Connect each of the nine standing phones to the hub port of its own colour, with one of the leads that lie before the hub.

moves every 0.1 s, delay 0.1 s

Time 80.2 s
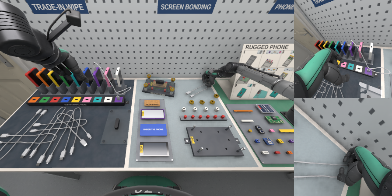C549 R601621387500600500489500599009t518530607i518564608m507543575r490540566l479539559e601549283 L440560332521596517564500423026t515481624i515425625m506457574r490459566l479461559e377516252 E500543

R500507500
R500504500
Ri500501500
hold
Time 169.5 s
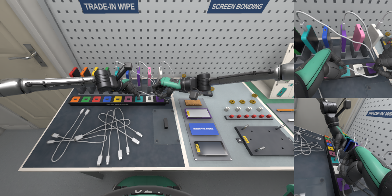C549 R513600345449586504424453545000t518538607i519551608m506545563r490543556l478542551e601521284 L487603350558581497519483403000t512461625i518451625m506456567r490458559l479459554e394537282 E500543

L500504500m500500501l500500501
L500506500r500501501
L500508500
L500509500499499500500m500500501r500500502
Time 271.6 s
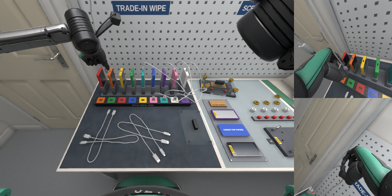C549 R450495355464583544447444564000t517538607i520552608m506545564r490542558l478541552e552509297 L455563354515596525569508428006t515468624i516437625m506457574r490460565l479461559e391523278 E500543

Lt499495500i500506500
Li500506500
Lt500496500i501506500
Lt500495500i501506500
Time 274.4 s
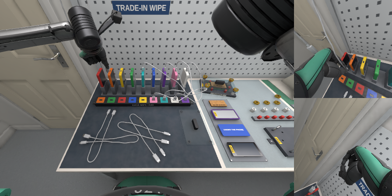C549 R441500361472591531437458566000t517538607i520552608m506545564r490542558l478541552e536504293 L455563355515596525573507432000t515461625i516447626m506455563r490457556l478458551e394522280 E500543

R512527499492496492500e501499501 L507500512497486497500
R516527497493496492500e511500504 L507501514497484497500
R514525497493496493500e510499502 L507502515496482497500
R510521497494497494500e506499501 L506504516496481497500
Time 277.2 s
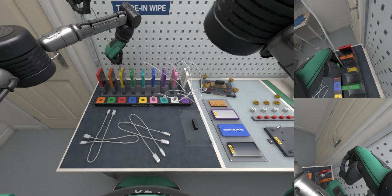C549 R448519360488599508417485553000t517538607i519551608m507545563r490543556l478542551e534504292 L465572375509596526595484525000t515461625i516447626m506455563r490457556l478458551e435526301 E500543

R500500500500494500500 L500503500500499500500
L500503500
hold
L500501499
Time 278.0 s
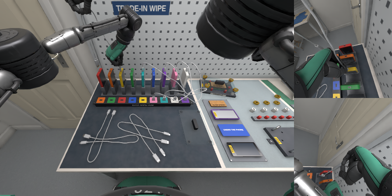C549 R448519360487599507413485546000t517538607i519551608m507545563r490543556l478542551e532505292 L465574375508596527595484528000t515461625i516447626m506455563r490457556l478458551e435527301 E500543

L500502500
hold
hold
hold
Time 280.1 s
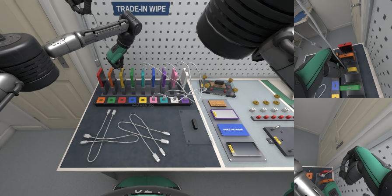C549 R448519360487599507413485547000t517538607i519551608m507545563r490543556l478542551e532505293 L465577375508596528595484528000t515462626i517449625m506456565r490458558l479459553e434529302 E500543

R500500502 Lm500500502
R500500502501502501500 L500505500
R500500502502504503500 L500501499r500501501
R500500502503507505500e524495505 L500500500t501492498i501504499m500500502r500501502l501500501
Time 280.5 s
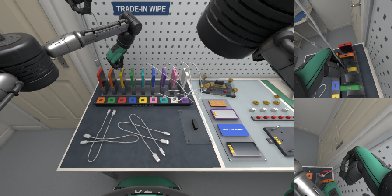C549 R448519360487599508413485547000t517538607i519551608m507545563r490543556l478542551e533505293 L465577375508596528595484528000t515462626i517449625m506456568r490458560l478459555e434529302 E500543

R501499500503509506500 L500501499t500495498i500501499m500500504l501502503
R501499499503509505500 L500501496500502501500t500504499i499491500m500500505r500499503l500501504
R500499498503508505500 L501501493500505502500t500498498i499496500m500500504r500499503l500501504e492495498
R499500499503507504500 L500501490500508503500t500503499i499491500r500500502l500500502e487495497
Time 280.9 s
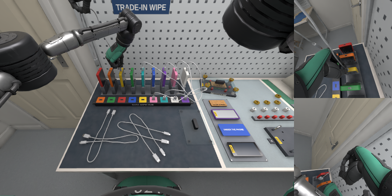C549 R448518360481597514420477556000t517538607i519551608m507545563r490543556l478542551e542503294 L464576374508596527595484527000t515463625i517447625m506456572r490459563l479461557e433529301 E500543

R500500499502505503500 L500498487501511504500i499496500r500501501
R500499499501504502500 L500498483501514506500t500508500i499492500r500501501
R500500499501503502500 L500498480501516507500t500504500i499497500
L499497476501518506500t500507500i499493500r500501501
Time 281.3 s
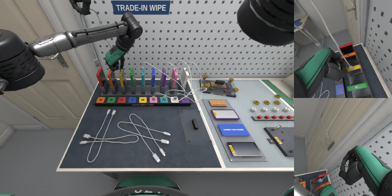C549 R448519360478596518426472561000t517538607i519551608m507545563r490543556l478542551e546501293 L465576369507596527599490512004t515467624i516439625m506456574r490459565l478461559e427527299 E500543

L498495472502519505500t501511500i500489500
L496492467504519503500t501512500i500488500
L493490462504519501500t500508500e461491480
L490488458505519499500
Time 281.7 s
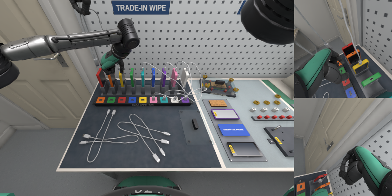C549 R448519360477595519427470562000t517538607i519551608m507545563r490543556l478542551e547501293 L464574358507595529599497486021t515478624i515428625m506456574r490460566l479461559e414526295 E500543

L488486456505519498500
L485485458506519497500
R500499500 L481484464506519496500
L475483472505519495500
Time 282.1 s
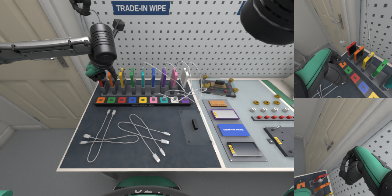C549 R448519360477596519427470562000t517538607i519551608m507545563r490543556l478542551e547501294 L459568342517592534592497460026t515481624i515425625m506456574r490460566l479461559e396524283 E500543

L469483479505519496500
L464482486506519496500
L462483491506519496500
L462484494506517496500
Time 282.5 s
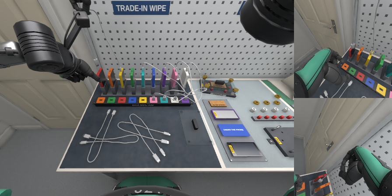C549 R448519360477596519427470562000t517538607i519551608m507545563r490543556l478542551e547501294 L448561333532588535578497437026t515481624i515425625m506456574r490460566l479461559e377527258 E500543

L466485495506515497500
L472487496505512497500
L477489498504510498500
L483493499503508498500
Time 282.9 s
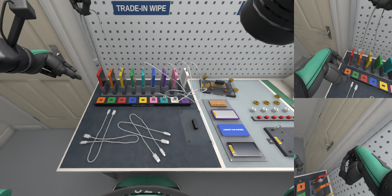C549 R448519360477596519427470562000t517538607i519551608m507545563r490543556l478542551e547501294 L434555331544584533562499422026t515481624i515425625m506456574r490460566l479461559e371532233 E500543

L488495499502505499500
R500500500 L494497499
L498499499500501500500
L500500500
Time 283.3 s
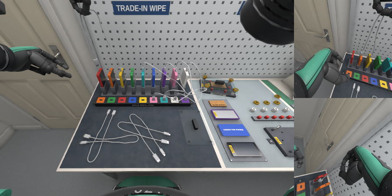C549 R448519360477596519427470562000t517538607i519551608m507545563r490543556l478542551e547501294 L429553330548582532556500417026t515481624i515425625m506456574r490460566l479461559e371533225 E500543

hold
L500501500
R499500499498502501500 L497504501500503500500
R499500498495504503500 L493508503500507500500e499504495
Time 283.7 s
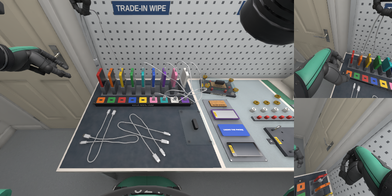C549 R448519360477596519427470562000t517538607i519551608m507545563r490543556l478542551e547501294 L428553330548582532555500417026t515481624i515425625m506456574r490460566l479461559e371533225 E500543

R498500496492506504500 L492508503500507500500e500505494
R497501495490508505500 L493506502500505500500e500503495
R496501495488510506500 L497503501500503500500e499501497
R497501495488510507500 L499501500e499500499
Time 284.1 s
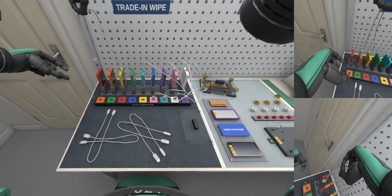C549 R447519358474596512434473570000t517538607i519551608m507545563r490543556l478542551e546500293 L426556331550582528548500412026t515481624i515425625m506456574r490460566l479461559e371534222 E500543

R497501495489509507500 Le500501500
R498501495490508506500
R498501496491507504500
R498500497492506504500
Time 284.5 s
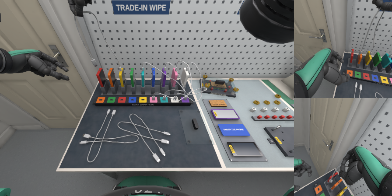C549 R445519356465594501447479582000t517538607i519551608m507545563r490543556l478542551e546500293 L426556331551582527547500412026t515481624i515425625m506456574r490460566l479461559e371534222 E500543

R498500497494505503500
R499501497495504503500
R499501497496503502500
R499500498497502501500
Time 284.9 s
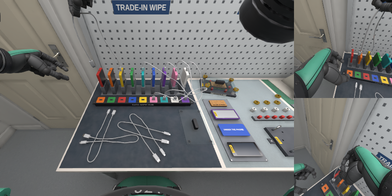C549 R444520354461592495454485587000t517538607i519551608m507545563r490543556l478542551e546500293 L426556331551582527547500412026t515481624i515425625m506456574r490460566l479461559e371534222 E500543

hold
hold
R500500500
hold
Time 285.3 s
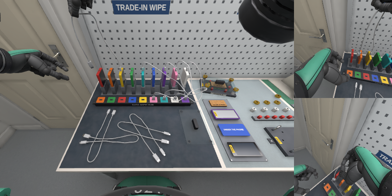C549 R444520354460591494456487589000t517538607i519551608m507545563r490543556l478542551e545500293 L426556331551582527547500412026t515481624i515425625m506456574r490460566l479461559e371534222 E500543

hold
hold
hold
hold
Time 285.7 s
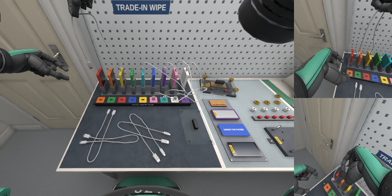C549 R444520354460591494456487589000t517538607i519551608m507545563r490543556l478542551e545500293 L426556331551582527547500412026t515481624i515425625m506456574r490460566l479461559e371534222 E500543

R500499500500501501500
hold
R501500500500500500500
hold
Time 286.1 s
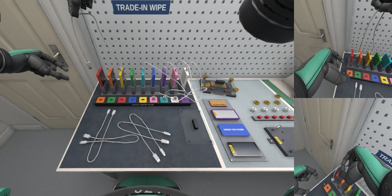C549 R444520354459591494457486589000t517538607i519551608m507545563r490543556l478542551e546500293 L426556331551582527547500412026t515481624i515425625m506456574r490460566l479461559e371534222 E500543

hold
hold
L504499507501499500500
L508499515502499501500
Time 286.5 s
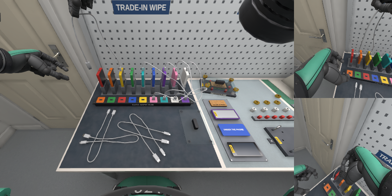C549 R444520354459591494456487589000t517538607i519551608m507545563r490543556l478542551e546500293 L426556331551582527547500412026t515481624i515425625m506456574r490460566l479461559e371534222 E500543

R500499500 L513500524503498503500
L515500529504497503500
L515499529504497503500
L514499525503498502500t500497500i500502500
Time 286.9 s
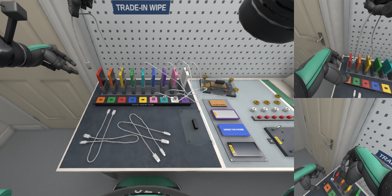C549 R444520354459591494456487589000t517538607i519551608m507545563r490543556l478542551e546500293 L431556341547582532550506413026t515481624i515425625m506456574r490460566l479461559e371532233 E500543

L513499519t500494500i500504500
L512499514i500504500
L509499510t500496500i500504500
L506499507501500500500t500501500i499500500
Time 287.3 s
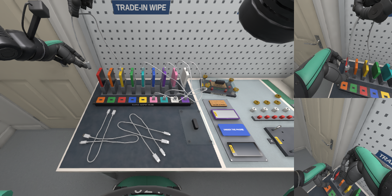C549 R444520354460591494456487589000t517538607i519551608m507545563r490543556l478542551e546500293 L436556349546582534550508414019t515476624i515428625m506456574r490460566l479461559e372530244 E500543

L504499503t500496499i500504499m500500499r500499499
Lt500499500i500501500m500500501r500499500
Lt500499500i500502500m500500501
Lt500496499i500505499m500500499r500500499l500500499
Lt500499500i500501500m500500499r500501500l501500500
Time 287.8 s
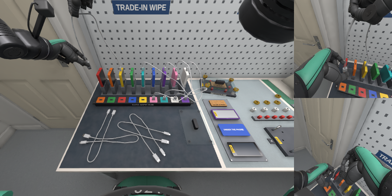C549 R444520354459591494456487589000t517538607i519551608m507545563r490543556l478542551e546500293 L437555350546582535550508414016t515474624i515430625m506456574r490459566l479461559e373530246 E500543

L500498500t500498501i500503501m500500501
L500497500t500499500i500501500m500500501
L500497500t500500501i499500500
Lt500496500i500505500
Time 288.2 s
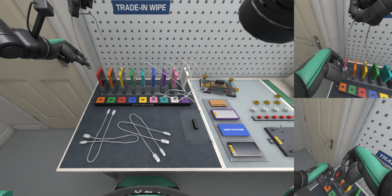C549 R444520354459591494456487589000t517538607i519551608m507545563r490543556l478542551e546500293 L437555350546582535550508414012t515472624i515434625m506457574r490460566l479461559e373530246 E500543

Li500503500
Lt500495500i501505500
Lt500496500i501505500
Lt500496500i500504500
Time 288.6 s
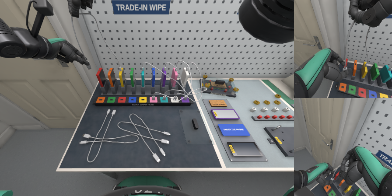C549 R444520354459591494456487589000t517538607i519551608m507545563r490543556l478542551e546500293 L437555350546582535550508414006t515468624i516437625m506457574r490460566l479461559e373530246 E500543

Lt500496500i500505500
Lt499496500i500504500
Lt499496500i500505500
Lt500495500i501505500
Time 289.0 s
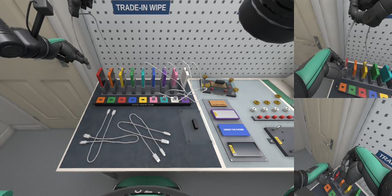C549 R444520354459591494456487589000t517538607i519551608m507545563r490543556l478542551e546500293 L437555350546582535550508414000t515463624i516443625m506457574r490460566l479461559e373530246 E500543

Lt500495500i500505500
Lt500494500i501506499
Lt500493499i501507498
Lt500492499
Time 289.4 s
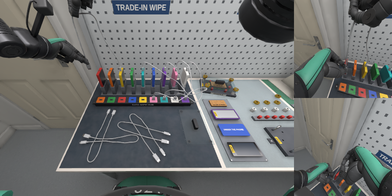C549 R444520354460591494456487589000t517538607i519551608m507545563r490543556l478542551e546500293 L437555350546582535550508414000t515461625i516446626m506457574r490460566l479461559e373530246 E500543

Lt500494498i501506498
Lt501490496i502511496m500500498r500499498l500500498
Lt501493497i502510497m500500497r500500497
Lm500500497l500500497
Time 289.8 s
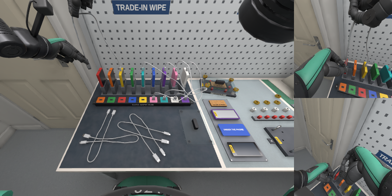C549 R444520354459591494456487589000t517538607i519551608m507545563r490543556l478542551e546500293 L437555350546582535550508414000t515460625i516446626m506457574r490460565l479461559e373530246 E500543

Lm500500497r500500497
Lm500500497l500499498
Lm500500497
Lr499499498l500499498
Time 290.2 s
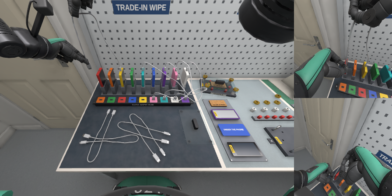C549 R444520354459591494456487589000t517538607i519551608m507545563r490543556l478542551e546500293 L437555350546582535550508414000t515461625i517447626m506456570r491460561l479461556e373530246 E500543

R502501499 L501500500m500500498
R510509497502498501500 L504503499500501500500
R519518494504496501500 L509508498499502500500
R528528492505495502500e544505504 L515514497498504500500r500499500
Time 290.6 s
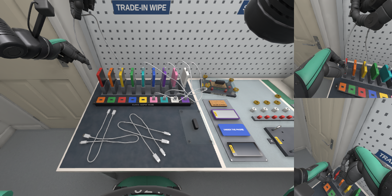C549 R446522353459591495455485588000t517538607i519551608m507545563r490543556l478542551e548500294 L438556350546582534550508414000t515461625i517447626m506456567r490459560l478460554e373530247 E500543

R533534491505494502500 L520518496498505500500
R537539490505494502500 L522522495498506499500
R538543489505493501500 L524524494497507499500
R537545488506493501500e546519495 L524524494497507499500
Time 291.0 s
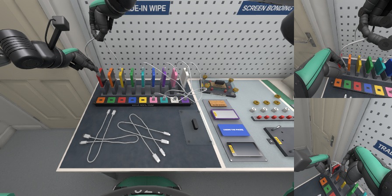C549 R459537350457590499449477583000t517538607i519551608m507545563r490543556l478542551e567504295 L446564348549583528543505410000t515461625i517447626m506456567r490459560l478460554e374531249 E500543

R536545489506493501500e542517492 L525524495497507499500e504500513
R536544490506494501500 L526524496497507498500
R536543492505494501500 L527523497498508498500
R537540493505493502500 L527524498497508499500
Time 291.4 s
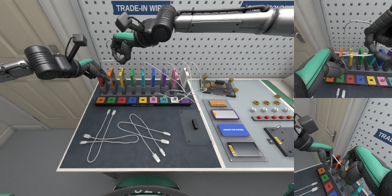C549 R474555346456590503442469575000t517538607i519551608m507545563r490543556l478542551e585512292 L457574346553583520534501406000t515461625i517447626m506456567r490459560l478460554e376531254 E500543

R539536495505493502500 L527522500497507499500
R540533497506494501500e532519482 L529521502497507499500
R540532499505495501500e528517481 L529520503497508499500e512502524
R539530501505495501500 L529520504497508499500
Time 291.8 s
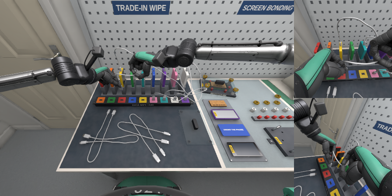C549 R490570344454588506436462567000t517538607i519551608m507545563r490543556l478542551e599521285 L468583346556582510524496403000t515461625i517447626m506456567r490459560l478460554e379533262 E500543

R538529502505495501500 L529518505498507499500
R537529502505495501500 L530519505497507499500
R536529503505495501500 L530519505497507499500
R532527504504496500500 L526519505498506499500
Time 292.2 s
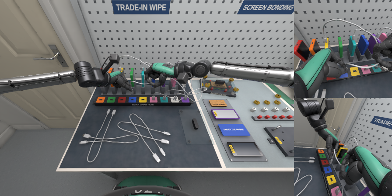C549 R505582344451587508432457560000t517538607i519551608m507545563r490543556l478542551e609533277 L481591347557582501513492401000t515461625i517447626m506456567r490459560l478460554e386535272 E500543

R526526504503496500500 L522519505499504499500
R519523504503497500500 L515517505
R514520503503498500500 L512515504e510504510
R510514503502498500500 L508511503
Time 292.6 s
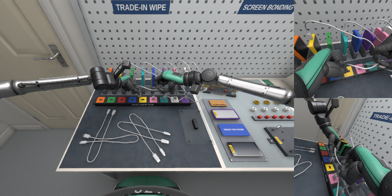C549 R515592345450586509430454554000t517538607i519551608m507545563r490543556l478542551e613546270 L489598349558581496508490401000t515461625i517447626m506456567r490459560l478460554e392538280 E500543

R507510502 L506507502
L502504501
hold
R500500500501500500500
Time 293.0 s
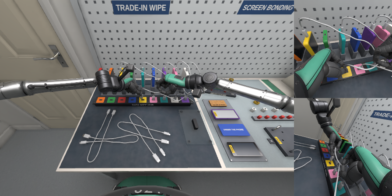C549 R517596346450586509429453553000t517538607i519551608m507545563r490543556l478542551e613550269 L491601350558581497508490401000t515461625i517447626m506456567r490459560l478460554e394539282 E500543

R500500500
hold
hold
R499499498500502500500 L503501500500502500500
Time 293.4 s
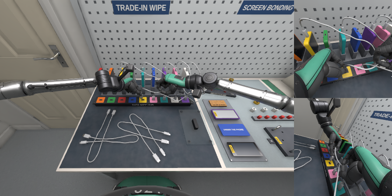C549 R518596346450586510429453552000t517538607i519551608m507545563r490543556l478542551e613550269 L491601350558581497508490401000t515461625i517447626m506456567r490459560l478460554e394540282 E500543

R499499497500503500500 L506502500500504500500
R499499496500503500500 L506503500500504500500
R500500497500503500500 L504502500500503500500
L502501500
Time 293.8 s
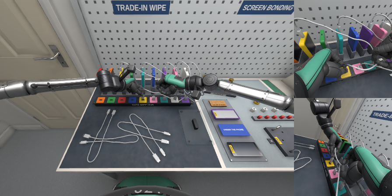C549 R517596345450586511431453555000t517538607i519551608m507545563r490543556l478542551e614549268 L493602350558581494504490401000t515461625i517447626m506456567r490459560l478460554e396540283 E500543

R500500499 L501500500500501500500
hold
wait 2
L499499500500499500500
L499500500
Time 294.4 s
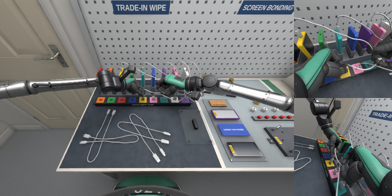C549 R517596345451586512432453556000t517538607i519551608m507545563r490543556l478542551e614548268 L493603350558581493502490401000t515461625i517447626m506456567r490459560l478460554e396540283 E500543

L499502500
L500503500
L500503499
hold
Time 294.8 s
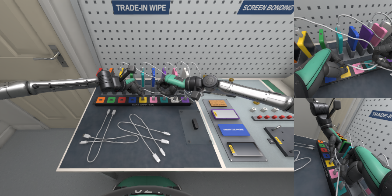C549 R517596345451586512432453556000t517538607i519551608m507545563r490543556l478542551e614548268 L493603350558581494503490401000t515461625i517447626m506456567r490459560l478460554e396540283 E500543

hold
hold
L500503500t500489497i501509497r500500499
L499506500m500499499l500500499
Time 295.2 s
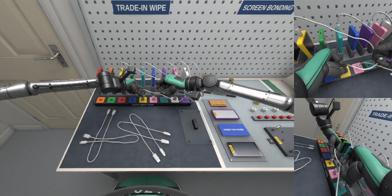C549 R517596345451586512432453556000t517538607i519551608m507545563r490543556l478542551e614548268 L493604350558581494503490401000t515461625i517447626m506456567r490459560l478460554e396540283 E500543

L499508500t500488496i501510496m500499498r500499498
L499510500t500488496i501511496m500499498l500499498
L499512499t500487495i502512496m500500498r500499498
L500514498t501485494i503513495m500500498
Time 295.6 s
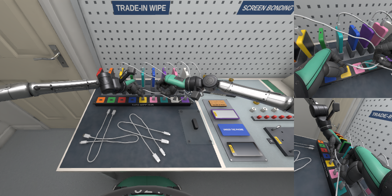C549 R517596345451586512432453556000t517538607i519551608m507545563r490543556l478542551e614548268 L493605351558581494503491400000t516459625i517449625m506455565r490458558l478459553e396541284 E500543

L500516498t501482493i503514494
L500517498t500479493i502515493r500499499
Lt499484496i500509497
Lt500485496i501508497m500500502r500501501l501500501
